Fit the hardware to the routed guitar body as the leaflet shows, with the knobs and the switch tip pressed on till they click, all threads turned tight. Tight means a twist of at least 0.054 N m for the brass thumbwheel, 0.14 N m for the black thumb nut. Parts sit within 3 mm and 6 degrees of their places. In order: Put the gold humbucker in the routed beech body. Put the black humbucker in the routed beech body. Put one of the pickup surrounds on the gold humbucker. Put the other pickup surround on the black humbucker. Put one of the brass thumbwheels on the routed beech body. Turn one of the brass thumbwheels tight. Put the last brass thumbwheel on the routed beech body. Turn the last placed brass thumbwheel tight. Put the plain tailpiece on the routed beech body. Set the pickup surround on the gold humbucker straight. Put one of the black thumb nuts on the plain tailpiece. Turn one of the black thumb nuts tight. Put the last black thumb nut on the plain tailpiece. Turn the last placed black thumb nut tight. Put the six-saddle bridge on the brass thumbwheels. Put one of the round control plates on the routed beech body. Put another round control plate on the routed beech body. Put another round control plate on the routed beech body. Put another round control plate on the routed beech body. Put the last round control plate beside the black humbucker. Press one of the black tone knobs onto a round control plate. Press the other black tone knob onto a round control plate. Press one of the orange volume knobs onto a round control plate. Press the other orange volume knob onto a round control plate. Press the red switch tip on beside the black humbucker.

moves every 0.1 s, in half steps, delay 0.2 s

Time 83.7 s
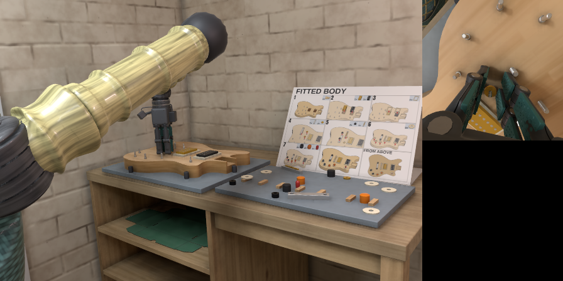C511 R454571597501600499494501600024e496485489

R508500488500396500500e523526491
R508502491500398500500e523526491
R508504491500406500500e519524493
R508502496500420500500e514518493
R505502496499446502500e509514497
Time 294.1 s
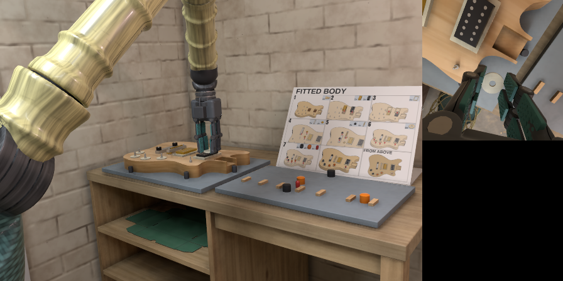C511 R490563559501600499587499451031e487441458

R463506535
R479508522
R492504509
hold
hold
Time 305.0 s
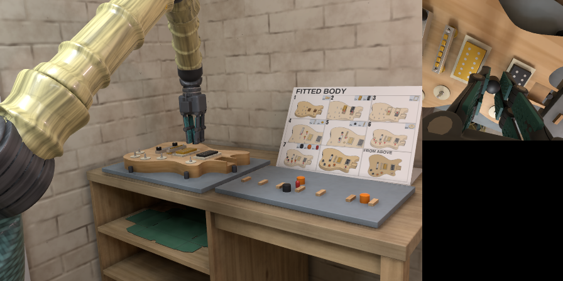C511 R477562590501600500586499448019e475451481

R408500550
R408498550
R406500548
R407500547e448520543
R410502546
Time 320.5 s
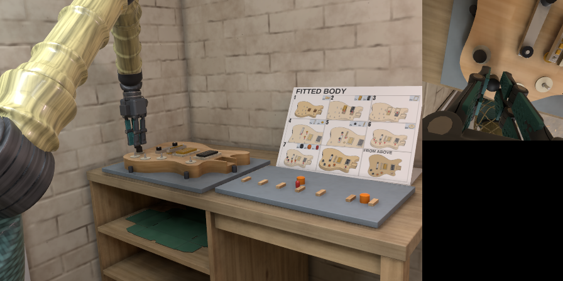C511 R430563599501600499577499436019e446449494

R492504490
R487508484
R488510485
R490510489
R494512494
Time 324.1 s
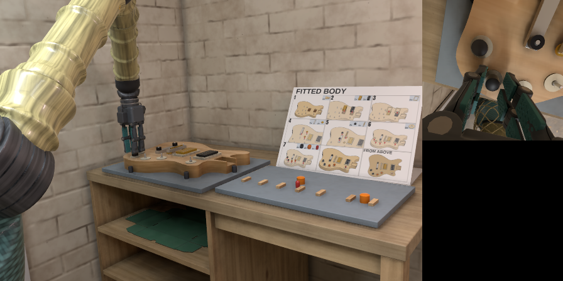C511 R427569596501600500577499436029e444449494

R525468483
R551470469500498500500
R573480457
R588494450500496500500e560482456
R592498448500496500500e567486453
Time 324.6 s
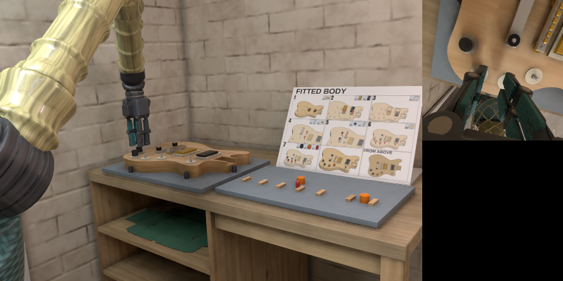C511 R437562590501600500578499437029e452443487

R592500448500496500503
R590500447498496499500
R590500447498496499500
R592498448500496500500e559494450
R592500448e560498449
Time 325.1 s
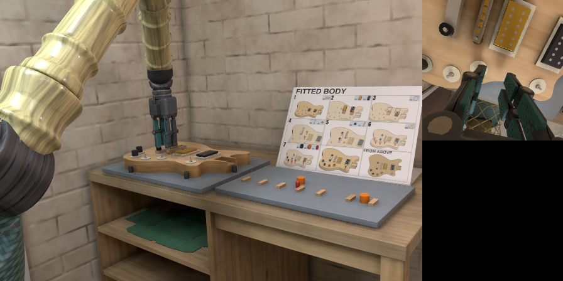C511 R463562576501600500580499440032e468440474

R591500445500498500500e555500450
R590500447498496499500e553500449
R589498448498496499500e550502449
R592500448498496499503e548504448
R592500448500496500503e547506447
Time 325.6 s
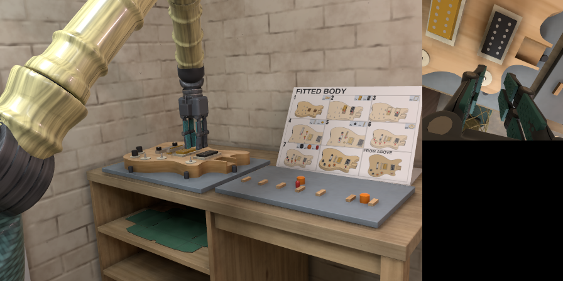C511 R488562561500600500582500443032e484440459

R590500447500496500500e547508447
R590500447e544510448
R592498448498498499500e543512449
R592498448498496499500e541512448
R590500447501496498500e538514449
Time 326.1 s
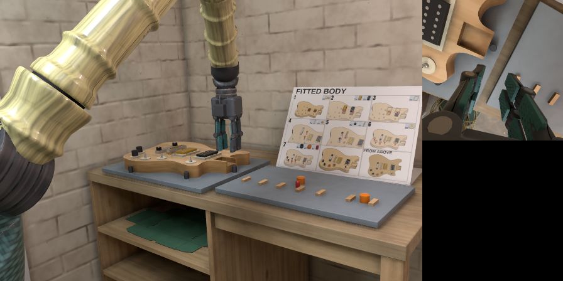C511 R514562546500600500584500445035e498443444

R589500448501496498500e538516449
R590500447498496499500e537520450
R590502447498496499500e535522454
R589504448500496500500e534522455
R580512454500496500500e531524463
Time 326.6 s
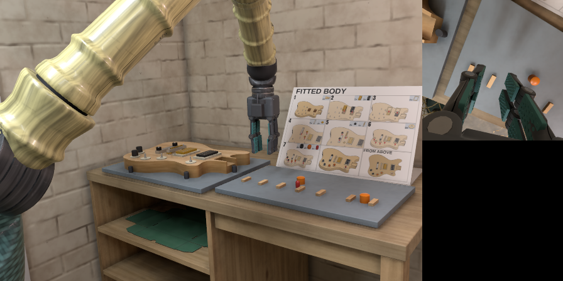C511 R539562532500600500586500449035e509448429

R568522461e528526475
R550538471499498497500e523526487
R535544480
R517540489
R505528496
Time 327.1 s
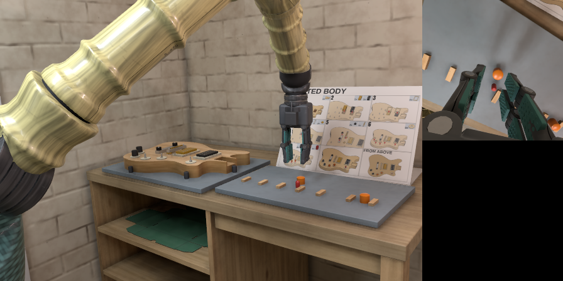C511 R557570522500600500587500451035e517455423

R498514499
R497504501
hold
hold
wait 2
R497498501
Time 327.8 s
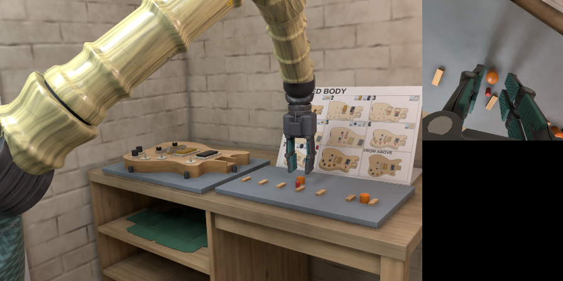C511 R557574522500600500587500451035e517457424

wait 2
R499498502
hold
R497500501
R498510499
R500520500
R499526502
R499526502
R500524500
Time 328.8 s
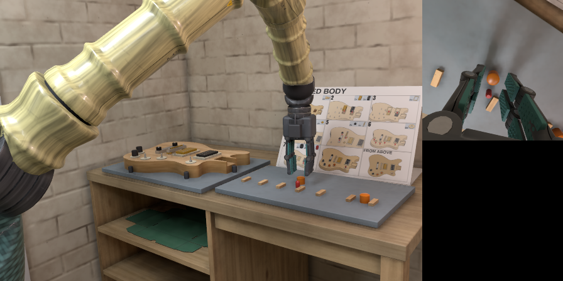C511 R557577522500600500587500451035e518458426

R500520500
R499510502
hold
hold
hold
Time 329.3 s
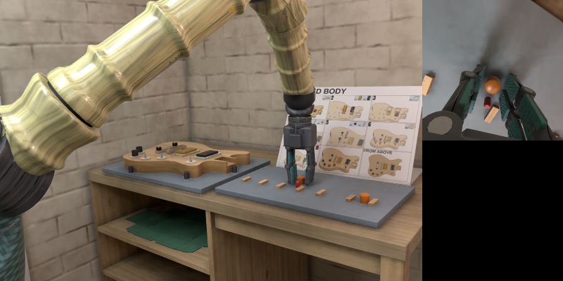C511 R557582522500600500587500451035e519459427

R498500499500500500465
hold
R500498500
hold
hold
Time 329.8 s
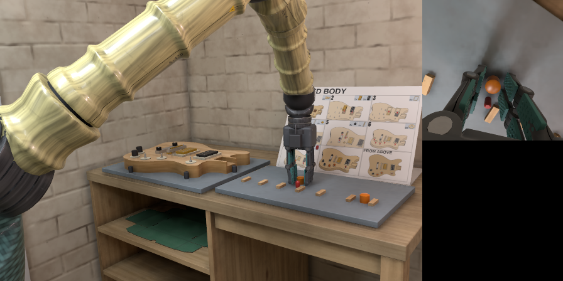C511 R557582522500600500587500451019e519459427

hold
R497486501e503500492
R497468501
R496444499
R489430505
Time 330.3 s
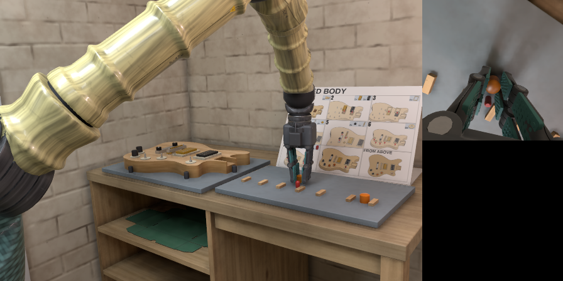C511 R557579522500600500587500451019e519459426

R465426520
R442434534e470466509
R423458545e469470525
R412484550e469476540
R407498554e468478546
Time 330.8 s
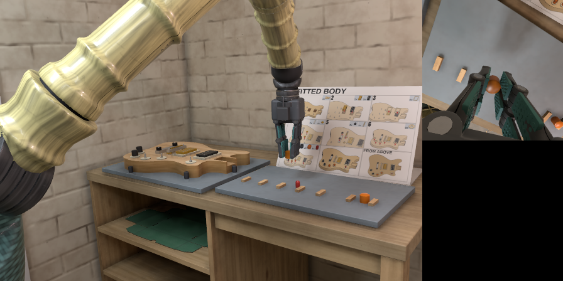C511 R546562528501600500587500451019e511449427

R407498554e467482547
R408498552e465484549
R408498552e465486549
R410500553e464488551
R409500555e462490551
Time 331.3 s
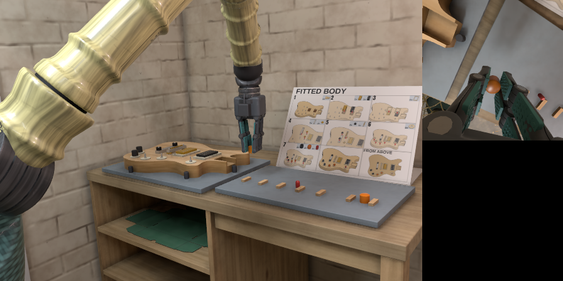C511 R521561543501600500587499451019e501444440

R408500552e459490552
R408498552e459490552
R408498552e458494554
R407500554e456496552
R410500553e453498553
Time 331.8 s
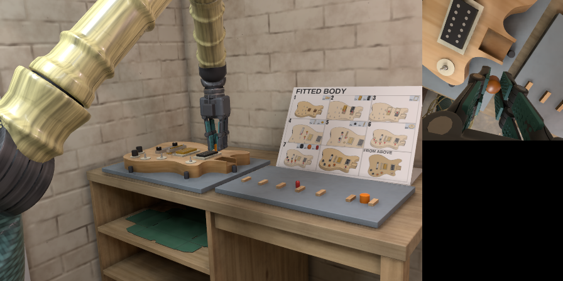C511 R495561558501600500587499451019e489441455

R410498553e452498552
R408498552e452502552
R408500552500498500500e452504552
R408500552e450506551
R411500552e448508550
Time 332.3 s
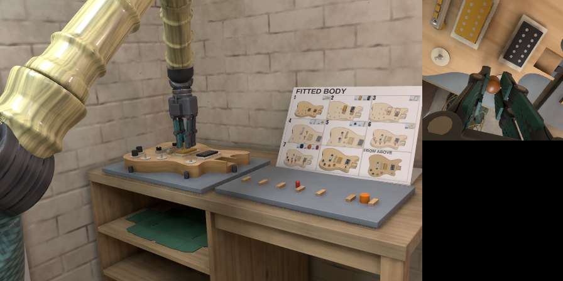C511 R470561572501600500587499452019e475441469

R410500553e448510550
R412502550e449512548
R423504545e454512541
R435506537e463514535
R456510524
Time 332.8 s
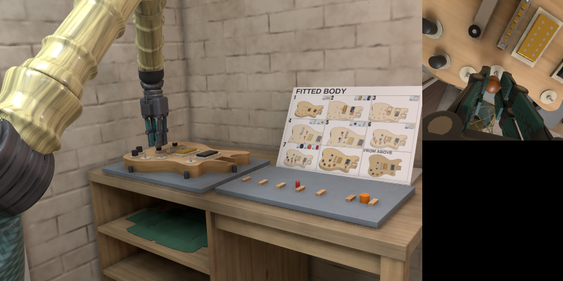C511 R446562586501600500588499452019e460444483

R477512513
R491508506
hold
hold
hold
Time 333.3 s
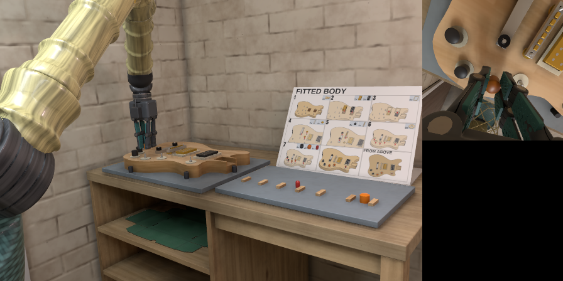C511 R439564590501600500588499452019e456446487

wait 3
R501500498
hold
R500500500
hold
R498500499
R494504491
R491510485
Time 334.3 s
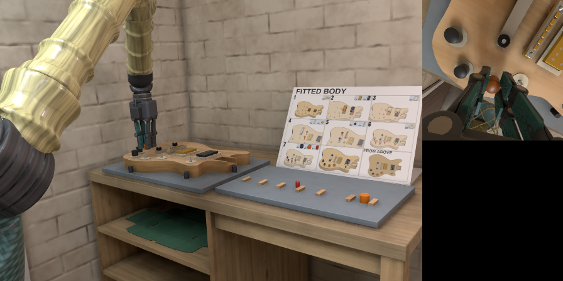C511 R440564590501600500588499452019e457446487

R491512485
R492512487
R496512492
R499512497
R500514500
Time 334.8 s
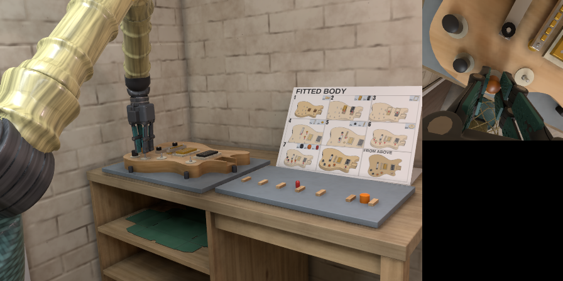C511 R438568586501600500588499452019e456445486

R500516500
R500512500
R500508500
hold
hold
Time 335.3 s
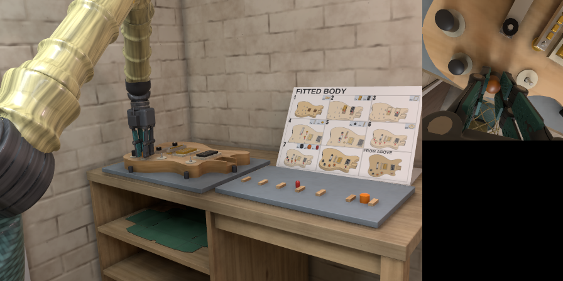C511 R438571586501600500588500452019e456446487

R500512500
R500520500
R500526500
R500534500
hold
hold
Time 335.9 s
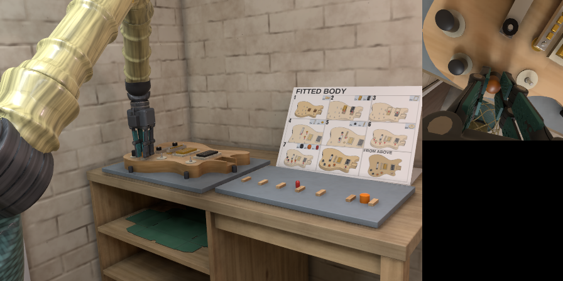C511 R438571586501600501588500452019e455446488

R500524500
R500514500e508508503
R500506500
R500498500
hold
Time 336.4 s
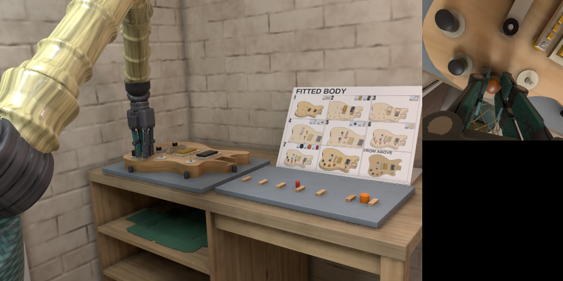C511 R438571586501600501588500452019e456446487

hold
R500496500500500500510
hold
hold
hold
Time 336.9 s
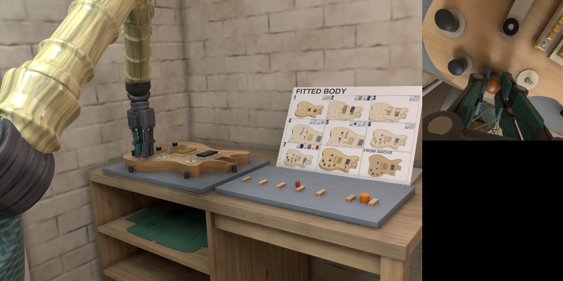C511 R438571586501600501588500452027e456446487

hold
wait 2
R498486499
R502472497
R519462486
R539462470
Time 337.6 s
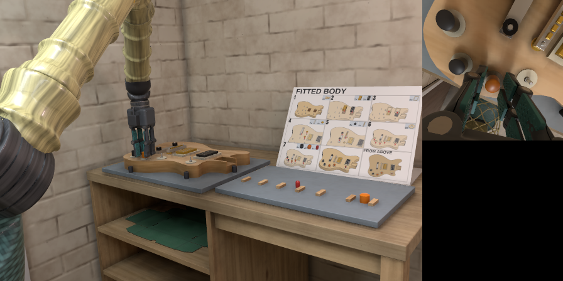C511 R438568586501600500588500452029e456444486

R564472453e545478450
R579488442e557482446
R585496439500498500500e558484445
R585500439e553488444
R584500438e552492443
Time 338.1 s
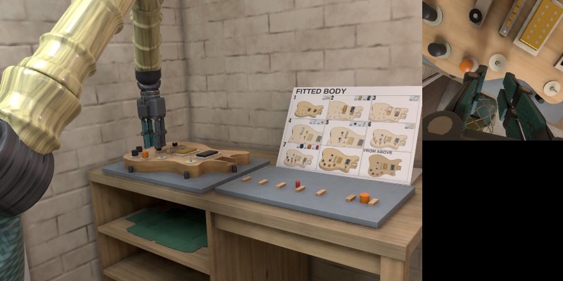C511 R453562575501600501588500452029e468438472

R585500436
R585500436
R584500438498498499500
R586498439e551500440
R586500439
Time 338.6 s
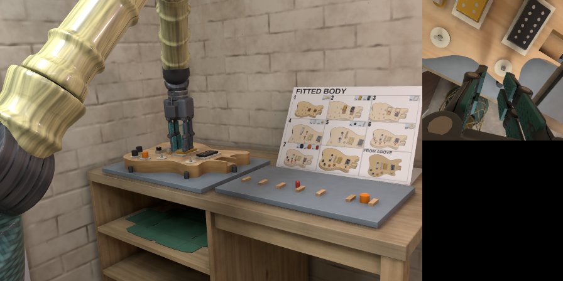C511 R477562558500600501588500453029e482436456

R587500437
R584500438500498500500
R583498439e544510436
R584498438e544512436
R587500437498500499500e538512439
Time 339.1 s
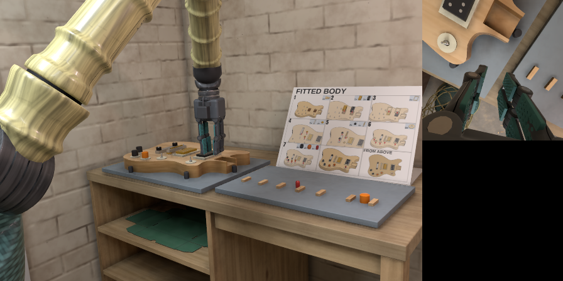C511 R501562541500600501589500454029e495437438

R584500438498498499500e536514442
R584500438e534514441
R584498438e532516440
R584500438
R586500439
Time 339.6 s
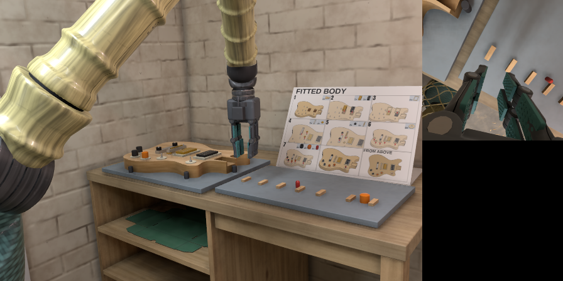C511 R525562523500600501589500455029e506442420

R586498439498498499500
R584498438e530524443
R584498438e528528442
R584502438
R584500441500498500500
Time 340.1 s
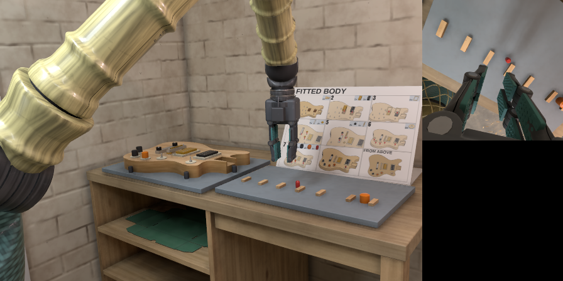C511 R548561506500600500590500456029e514448404

R583498439e521526454
R584500438e521528457
R584504438e521530461
R577512445e520530470
R564522453499498497500e519530479
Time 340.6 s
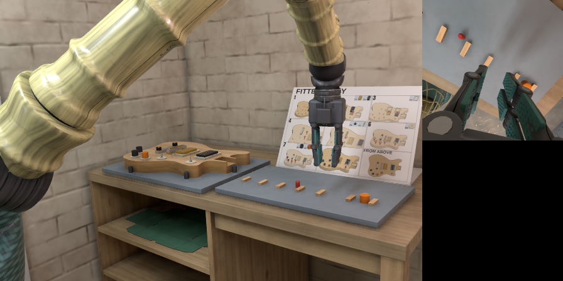C511 R572562489499600501590501457029e520456391

R546534466e517528489
R531544478e516526498
R517540489e512520503
R505528496
R498512499
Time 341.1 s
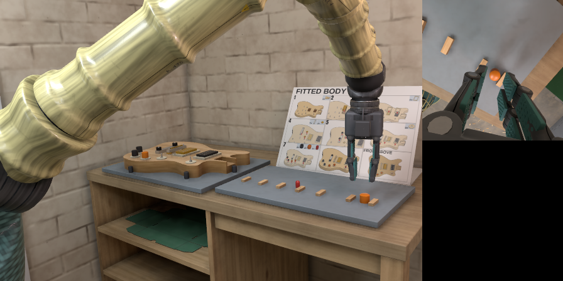C511 R587571479500600500591500458029e525464388

hold
hold
hold
R497500501
R496498502
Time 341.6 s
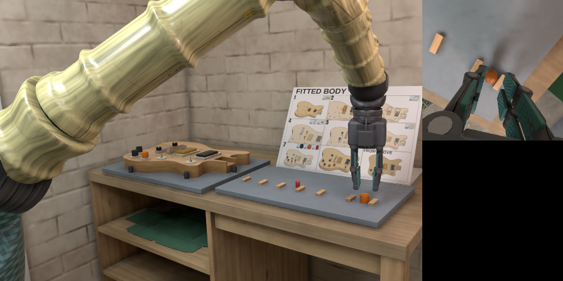C511 R587574478500600500591500458029e525464388

hold
hold
hold
R497508501
R496516502
R497522501
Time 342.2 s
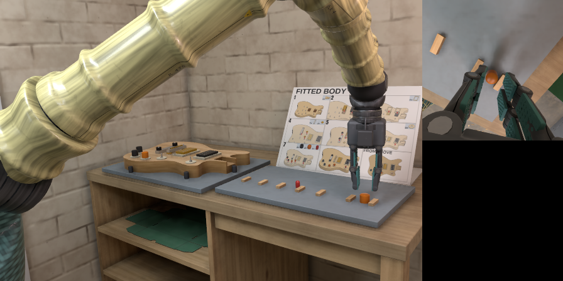C511 R587574479500600500591500458029e525464388

R497522501
R497520501
R497516501
hold
hold
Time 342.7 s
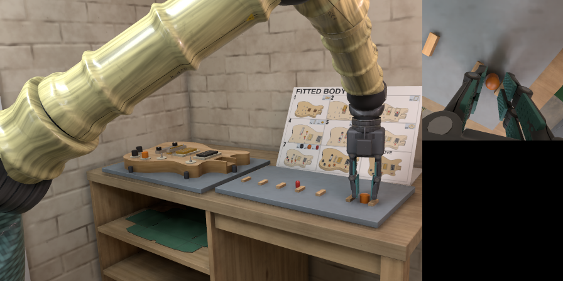C511 R586580479500600500591500458029e526466390

hold
hold
R499500502500500500471
hold
hold
hold
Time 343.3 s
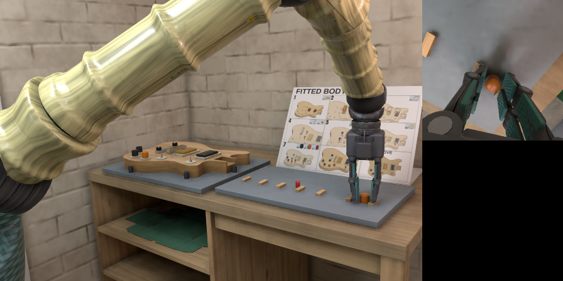C511 R586581479500600500591500458026e527466390

hold
hold
R498484499
R497466501e495492489
R492444504e489482491
R486430510e483472493
